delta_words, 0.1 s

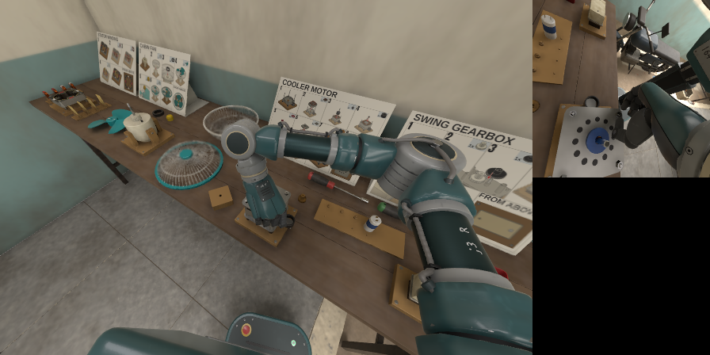R 11 439 244, -4 99 12, 51 12 -85, 7, tips 18 31 106, 18 63 108, 6 43 74, -10 40 66, -22 39 59. Base. Camera 564, 0 76 65, 100 0 0

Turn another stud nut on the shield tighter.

R down 8 cw 5 tipleft 1t499499500i500499500m500500500r500500500l500500500
